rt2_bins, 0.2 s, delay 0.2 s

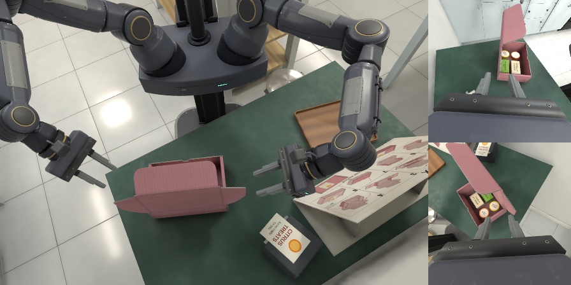R 536 -272 254, 26 51 -82, 85 -53 -5, 39. L 601 107 227, -3 -79 -61, -100 3 2, 39. Base. Camera 835 21 886, -48 -2 -87, 11 99 -8

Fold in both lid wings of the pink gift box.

0 145 124 122 132 125 165 165 128 128 128 128 128 128 164 128 128 128
